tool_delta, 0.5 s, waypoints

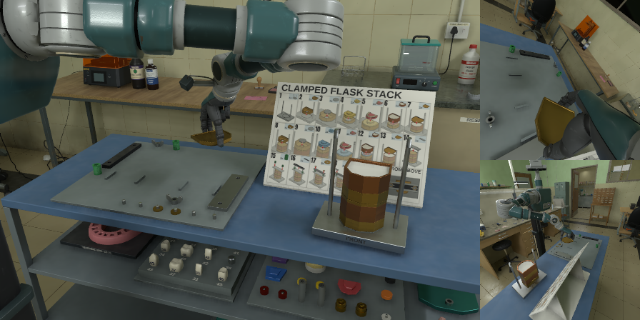R -77 381 996, 1 100 0, -39 1 92, 82, tips 15 -3 124, 24 92 125, 7 96 125, -10 42 56, -22 42 51. Base. Camera 1397, -1 41 91, 100 2 0

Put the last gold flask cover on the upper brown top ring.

R392356406501501552485t502540498i499480500m498479498r499501500l501499500 B500500500
